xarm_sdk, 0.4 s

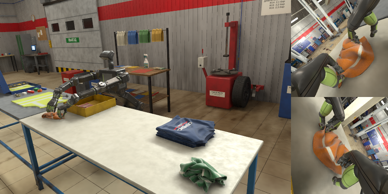R 746 -131 26, 21 -17 -96, 82 57 8, 43, tips 15 18 124, 22 76 126, 4 76 126, -12 76 122, -28 78 109. L 762 42 22, 22 -14 -97, -81 53 -26, 2, tips 15 -33 124, 21 -49 125, 9 -51 127, -12 -47 122, -27 -49 109. Base. Camera 1745 1848 729, -75 -60 -29, -61 79 -6
right.set_servo_cartesian([745.6, -131.1, 25.5, 175.3, 15.2, 123.6])
right.set_gripper_position(384)
right.move_thumb(15.2, 17.7, 124.0)
right.move_index(21.6, 76.3, 125.9)
right.move_middle(4.0, 75.9, 125.8)
right.move_ring(-12.3, 76.1, 121.8)
right.move_little(-27.6, 78.2, 109.1)
left.set_servo_cartesian([762.5, 42.5, 21.7, -165.0, 0.3, -123.1])
left.set_gripper_position(14)
left.move_thumb(15.4, -33.4, 124.1)
left.move_index(21.5, -49.1, 125.3)
left.move_middle(8.7, -50.7, 126.5)
left.move_ring(-12.3, -47.1, 121.8)
left.move_little(-27.2, -49.1, 108.9)
base.move(0.0, 0.0, 0.0)

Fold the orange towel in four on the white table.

right.set_servo_cartesian([745.2, -132.4, 17.2, 175.4, 15.2, 123.5])
right.move_thumb(15.0, 17.2, 124.5)
right.move_index(20.6, 75.3, 124.8)
right.move_ring(-12.4, 75.9, 121.3)
right.move_little(-27.5, 78.4, 109.1)
left.set_servo_cartesian([761.9, 42.8, 19.3, -165.1, 0.2, -123.1])
left.set_gripper_position(0)
left.move_thumb(19.2, -69.4, 106.3)
left.move_index(18.3, -27.7, 114.7)
left.move_middle(4.7, -38.1, 120.0)
left.move_ring(-12.3, -47.6, 121.7)
left.move_little(-27.2, -49.0, 108.9)
base.move(-0.1, 0.1, 0.0)
